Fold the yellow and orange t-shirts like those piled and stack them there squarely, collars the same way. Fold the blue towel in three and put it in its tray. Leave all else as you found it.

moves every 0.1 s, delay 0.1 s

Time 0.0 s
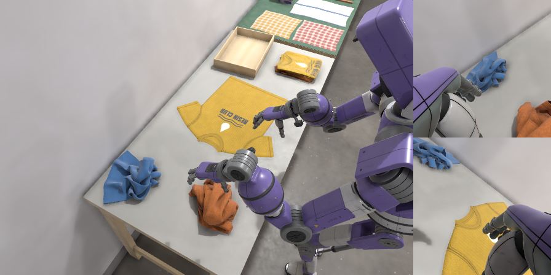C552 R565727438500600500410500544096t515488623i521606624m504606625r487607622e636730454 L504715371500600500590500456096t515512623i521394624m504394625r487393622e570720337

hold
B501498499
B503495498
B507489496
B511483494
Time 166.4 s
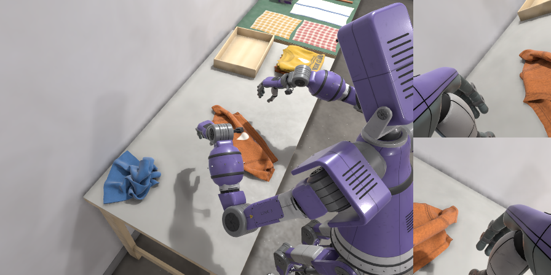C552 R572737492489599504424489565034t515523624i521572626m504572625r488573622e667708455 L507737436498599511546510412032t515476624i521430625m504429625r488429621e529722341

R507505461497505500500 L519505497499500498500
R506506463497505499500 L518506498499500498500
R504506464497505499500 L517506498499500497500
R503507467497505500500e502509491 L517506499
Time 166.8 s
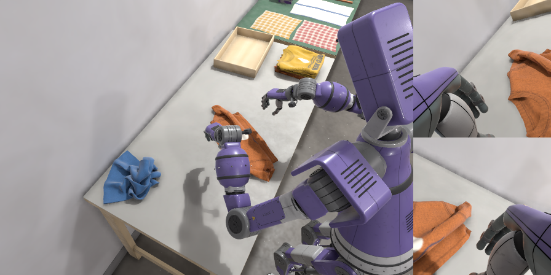C552 R574740474489599501431491572036t515521624i521572625m504572625r488573622e670713451 L516740434502600510546507412033t515477624i521430625m504429625r488429621e532724340

R503508469497505500500 L516508499499500498500
R503508472497505500500 L515508499499499497500
R502509473497505500500 L514509499499499497500
R501509476498505499500 L513510500500500498500
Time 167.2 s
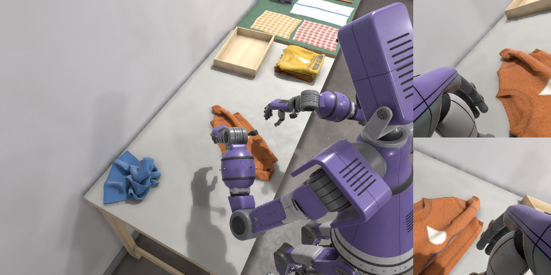C552 R575744462488599498436494577036t515521624i521572625m504572625r488573622e670718446 L522744434506599508547505412033t515477624i521430625m504429625r488429621e535726340

R501510478498505499500 L513510500500500498500
R500511481497505500500 L512510500499500498500
R499512483497505500500 L511511501499500497500
R499512486498505500500 L510512501
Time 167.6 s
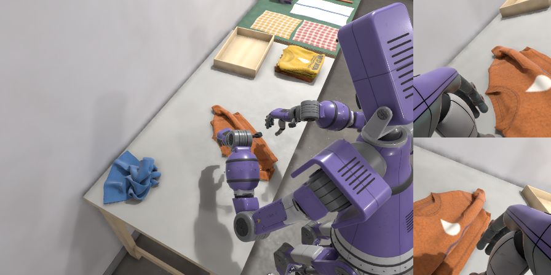C552 R575748454488599495442497581036t515521624i521572625m504572625r488573622e668722441 L527748434509599508547503412033t515477624i521430625m504429625r488429621e539728339

R499512488498505500500 L509512501499499498500
R498513489498505500500 L509513502499499498500
R497515492498505500500 L508515502499500498500
R497519494 L506519502
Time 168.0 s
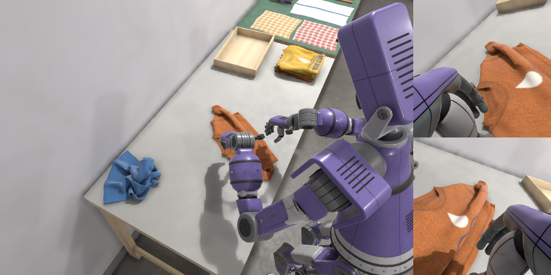C552 R574754450488599493448500586036t515521624i521572625m504572625r488573622e666726436 L531754435512599506548500412033t515477624i521430625m504429625r488429621e542730339

R496522497e500503495 L505522502
R496520498 L504520501
R497515500 L502514501
L501507501
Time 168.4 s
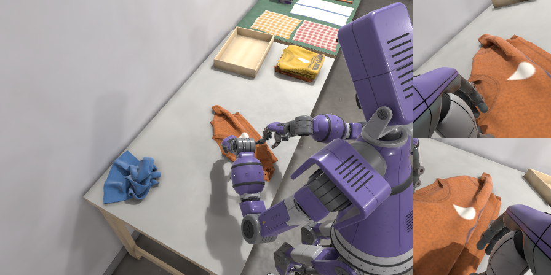C552 R573762449488599493449500586036t515521624i521572625m504572625r488573622e666727434 L532761435512599506548500412033t515477624i521430625m504429625r488429621e544731338

R500502500
hold
hold
R500502500 L500502500
R499504500 L500504500
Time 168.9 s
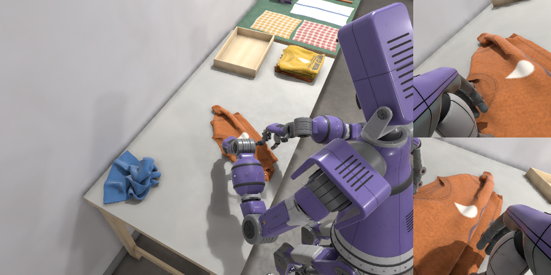C552 R573762449488599493449500586036t515521624i521572625m504572625r488573622e667728434 L533762435512599506548500412033t515477624i521430625m504429625r488429621e545732338

R498507499 L501507500
R497509499 L501509501
R497510499 L501511501
R497511499 L502511501
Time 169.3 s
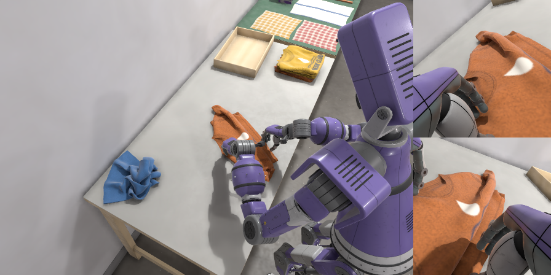C552 R572766449488599493449500586036t515521624i521572625m504572625r488573622e666728433 L533765436512599506548500412033t515477624i521430625m504429625r488429621e546732337

R497511498 L502511500
R498510499 L501510500
R498507499 L501507501
R499505499 L501505501
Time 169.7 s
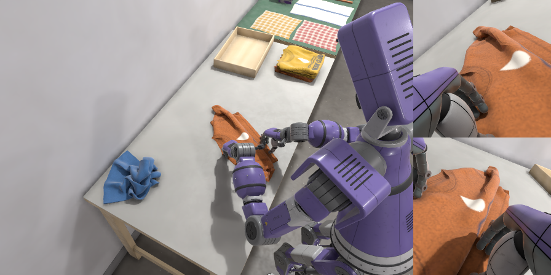C552 R571770448488599493449500586036t515521624i521572625m504572625r488573622e665729431 L533770436512599507548500412033t515477624i521430625m504429625r488429621e547733337

R500504499
Rm500500501
hold
Rt500500501r500500499 Li500499501
Rm500501502 Lm500498501
Lt501500500i500498500
Li500498500
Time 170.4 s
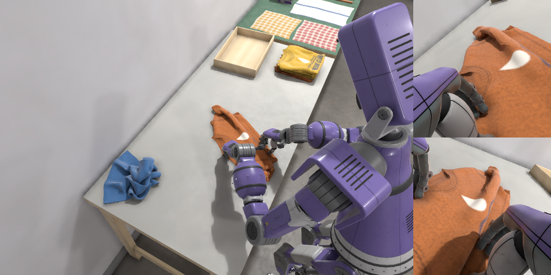C552 R570770448487599494449499586035t515522625i521572625m504571625r488573621e665729431 L534770436511599507548501412033t515477624i521430625m504430625r488429621e547733337

Rt500502500i500499500m500500501 Lt501499500i500501500m500499501r500501500
Rt500506500i500495500m500496501r500496501 Lt500495500i500504500m500504501r500505500
Li500505500
Rt500506500i500495500m500496501r500496500 Lt500495500i500505500m500504501r500505500
Rt500506500i500494500m500496501r500494500 Lt500496500i500505500m500504500r500505500
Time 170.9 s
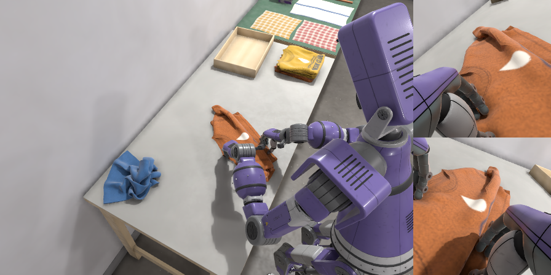C552 R570770448487599494449499586025t515527625i521567626m504567625r488569622e665729431 L534770436511599507548501412024t515473624i521434625m504434625r488434621e547733337

Rt500506500m500496501r500494500 Lt500496500i500505500m500504500r500505500
Rt500505500i500494500m500496501r500495500 Lt500496500i500505500m500504501r500505500
Rt500506500i500494500m500496501r500494500 Lt500496500i500506500m500504501r500505500
Rt499506500i500494500m500496501r500494500 Lt500495500i500506500m500504501r500505500
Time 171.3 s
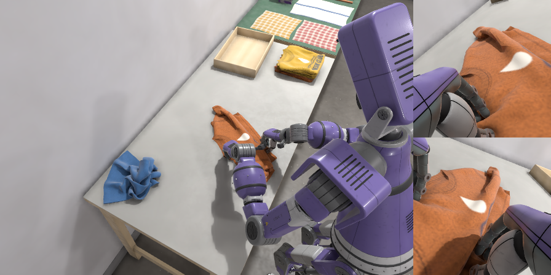C552 R570770448487599494449499586011t516534625i521559626m504560625r488561622e665729431 L534770436512599507548501412013t515468625i521440626m504440625r488441622e547733337

Rt499506499i500494499m500496500r500495500 Lt500495500i500506500m500504501r500505500
Rt499507499i500493499m500496500r500494500 Lt500495500i500506500m500504501r500505500
Rt500507500i500494500m500496501r500494500 Lt499494500i500507500m500504501r500505500
Rt500506500i500495500r500494500 Lt499494500i500507499m500505500r500505500
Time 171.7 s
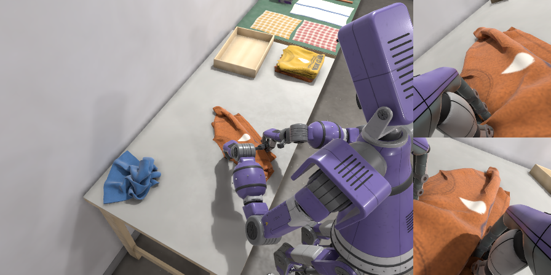C552 R570770448487599494449499586002t515538625i521554626m504555625r487555622e665729431 L534770436512599507548501412004t515464625i521446626m504445625r488446622e547733337

Rt500501499i500493499m500496501r500494500 Lt500493499i500508498m500505500r500505500
R501504500i500493498m500495500r500494500 Lt500493499m500505500r500505500
Rt501516495i499490497m500497499 Lt500491497m500501499r500504500
Rt503535485i498483492m500495496 Lt502473490i498515494m500505497
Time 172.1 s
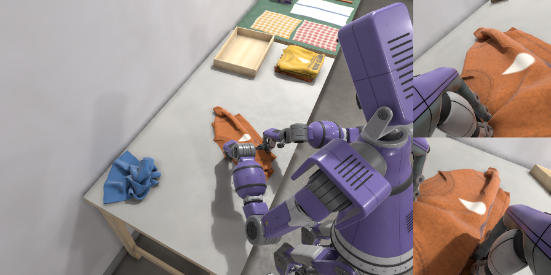C552 R570770448487599494449499586000t515535626i521550626m504551625r487548622e665729431 L534770436512599507548501412000t515464626i522449626m504449626r487452622e547733337

Rt506548473i497476486m500491493 Lt505458478i496524488m501510494
Rt507549471i497472485m501489494 Lt507451471i494528485m501514493
Rt507547471 Li493526486
L500504499i495527485
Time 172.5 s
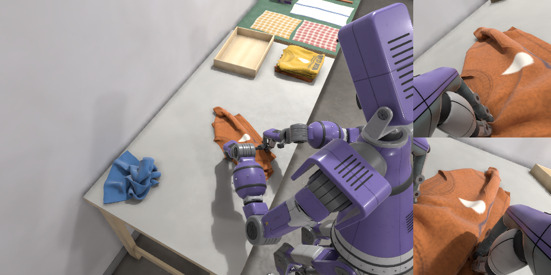C552 R570770448488599493449499586000t516541625i521553627m505553624r487547622e665729431 L534770436512599507548500412000t513461625i522450626m504448625r487453622e547733337

Lt508453471i495528484
Rm499488494
hold
L499501498
R500502500 L498498497500499500500
R501500501 L496491497501499501500
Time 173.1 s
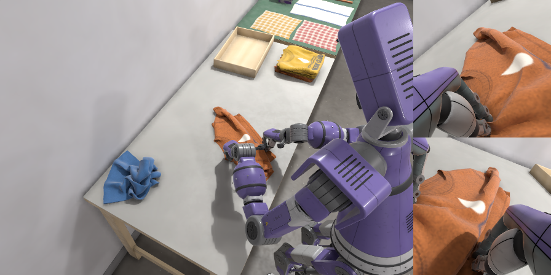C552 R570770448488599493449499586000t516541625i522553627m505552624r487547622e665729431 L533769436512599507548500412000t513460625i522449626m504448625r487453622e547733337

R501498502501500499500 L495484497501499502500
R501496503502499499500 L493479496501499502500
R501493503 L493477495501499502500
R502491504502499500500 L493477496502499502500
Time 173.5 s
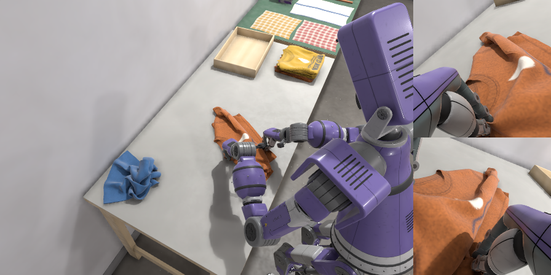C552 R571769449489599495448499585000t516541625i522553627m505552624r487547622e665729432 L531762434509599509549503413000t513460625i522449626m504448625r487453622e545732335

R502491505502500500500 L493478497502498502500
R501490506502500500500 L493479497501498503500
R501489507503499500500 L493481498501499503500
R502487509504498500500e503494510 L492481498502499503500
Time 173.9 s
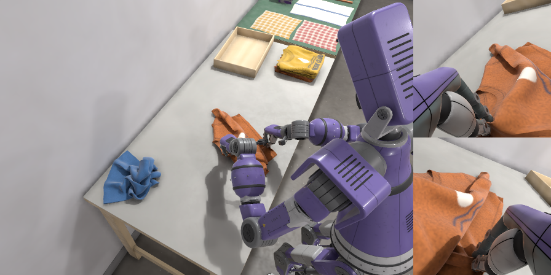C552 R571764451489599498448496585000t516541625i522553627m505552624r487547622e666728434 L528753433505599511551507414000t513460625i522449626m504448625r487453622e543730335

R503485511504498501500 L492481498502498502500
R503483514503498501500 L492481499502498502500
R502482516504498501500 L492482499502498503500
R502482517504498501500 L491483499502498503500
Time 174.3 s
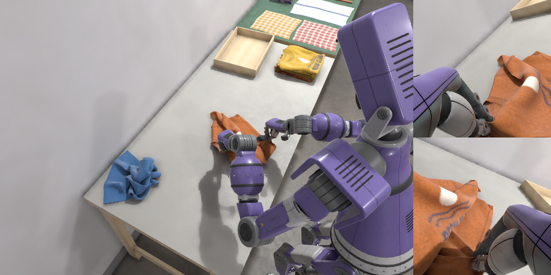C552 R572757457487599503445490583000t516541625i522553627m505552624r487547622e667725438 L524744432501599515553512416000t513460625i522449626m504448625r487453622e540729336

R502481518503498502500 L491484499501498503500
R503479520504498502500 L492483500502499503500
R503480519504498501500 L492484501502499502500
R502480520504499501500 L492484501502498502500
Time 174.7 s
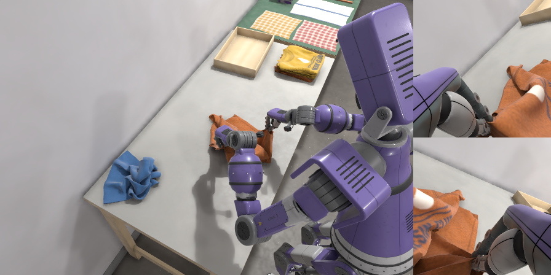C552 R574748466485598509443483580000t516541625i522553627m505552624r487547622e670721443 L520736433496598518554517418000t513460625i522449626m504448625r487453622e538728337

R501481518504499501500 L492485502502498503500
R501481517503498501500e503488512 L493486503502498503500
R500481516503498501500i496470484e503488512 L493486503501498503500
R500482516503499501500 L493487503501499502500
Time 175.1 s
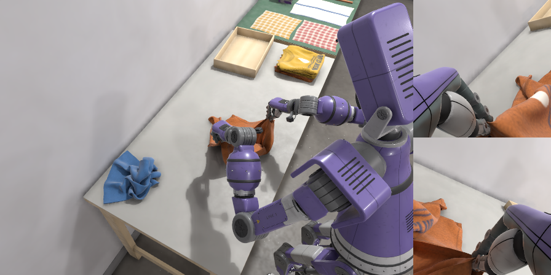C552 R574740473483598513441479578000t516541625i522553627m505552624r487547622e671716448 L517730434492598520556521420000t513460625i522449626m504448625r487453622e536727340

R500483516503499501500 L493487504502499502500
R499482517503498501500 L493487504502498503500
R499482517503499501500 L494488504501498503500
R499482516502499501500 L494488504501499502500
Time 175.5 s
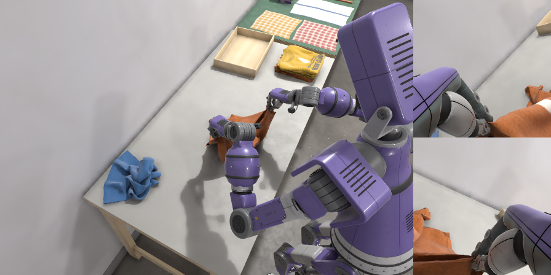C552 R574732480482597518440475576000t517541625i522553627m505552624r487547622e670712451 L514725435488597522557525422000t513459625i522449626m504448625r487453622e534725343

R499482516502499501500 L494488504502499502500
R498482516503498501500 L494488504502498502500
R498482516503498501500 L494489505502498503500
R498482516503499501500 L494490506502498503500
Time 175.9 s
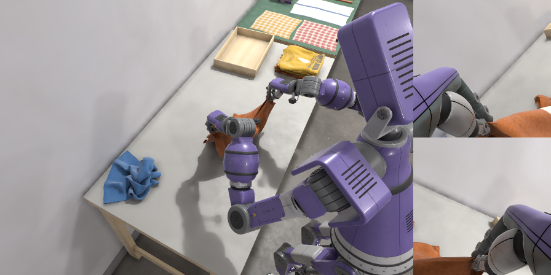C552 R573725487480596521439471573000t517541625i522553627m505552624r487547622e670709455 L511719437484596524558529424000t513459625i522449626m504448625r487453622e533724346

R497482517503499502500 L494490506
R497483515502499502500 L494491505501499502500
R497485514502499501500 L495492505501498503500
R498487511502499501500 L496493505
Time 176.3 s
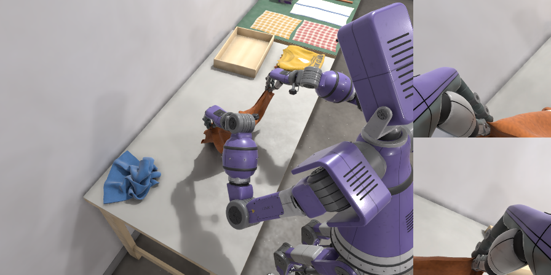C552 R572717494478595524438467571000t517541625i522553627m505552624r487547622e668705457 L508715440480595526558532426000t513459625i522449626m504448625r487453622e532722349

R498491508502499500500 L497496504501499501500
R499495504
L500500500
R500500500
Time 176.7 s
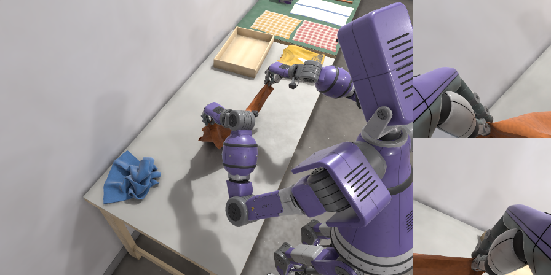C552 R571714497477594526437466570000t517541625i522553627m505552624r487547622e667704458 L507714441478594526559534427000t513459625i522449626m504448625r487453622e532722350

hold
hold
hold
hold
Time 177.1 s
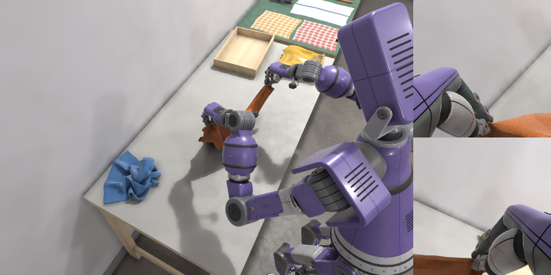C552 R571714497477594526437466570000t517541625i522553627m505552624r487547622e667704458 L507714441478594526559534427000t513459625i522449626m504448625r487453622e532722350

hold
hold
hold
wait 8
R500498503500500501500 L498498502
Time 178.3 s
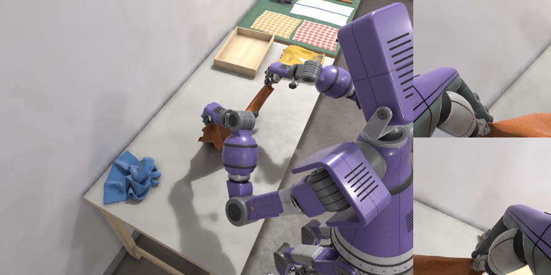C552 R571714497477594526437466570000t517541625i522553627m505552624r487547622e667704458 L507714441478594526559534427000t513459625i522449626m504448625r487453622e532722350

R500497507501500501500 L497496504501500501500
R500494513502500501500e502494504 L495494507502500502500
R500492517502500502500 L493493510503499502500
R500490520502500503500 L491490512503499502500
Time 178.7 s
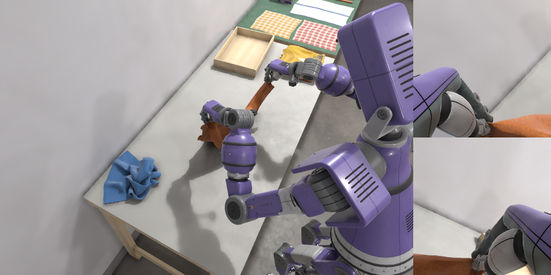C552 R571711502476593528438463569000t517541625i522553627m505552624r487547622e668702460 L505711444476593529559537428000t513459625i522449626m504448625r487453622e531721352

R499490521503500503500 L491489513503499503500
R498489521503500503500 L490489513503499503500
R497489521503500503500 L490489513503499503500e495492508
R496488521504500503500 L489488513503499503500e495492508
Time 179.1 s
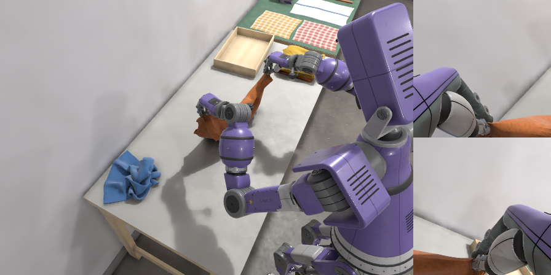C552 R570707512472591531440458568000t517541625i522553627m505552624r487547622e667700461 L501707450472591532558542431000t512459625i522449626m504448625r487453622e530718357

R496488520504500503500 L489488513504499503500
R495488519503500503500 L489488513504499502500
R495487518503500503500 L490488512503499503500
R494487518503500503500 L489487513503499503500
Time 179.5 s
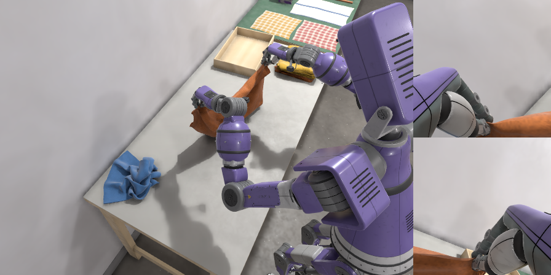C552 R568700521468587536442452565000t517542625i522553627m505552624r487547622e664698462 L495701456468587536557549434000t512459625i522449626m504448625r487453622e528715361

R493488516503500503500 L489488513503499503500
R492488515504500503500 L489487513504499503500
R492487515504500503500 L489487513504499503500
R491487515503500503500 L489487513503500503500
